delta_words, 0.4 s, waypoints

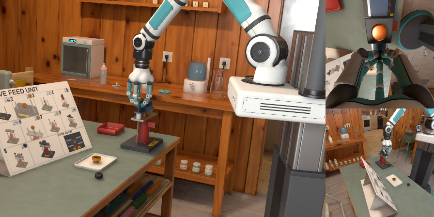R -68 361 1690, 0 100 0, 27 0 -96, 17, tips 0 -16 147, 16 -4 147, 9 13 146, -10 14 147, -15 -4 146. Camera 565, 2 22 98, 100 -8 0

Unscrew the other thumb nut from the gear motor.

R right 0 ccw 1 open 12t500493500i512490502m505506500r496506500l494497499
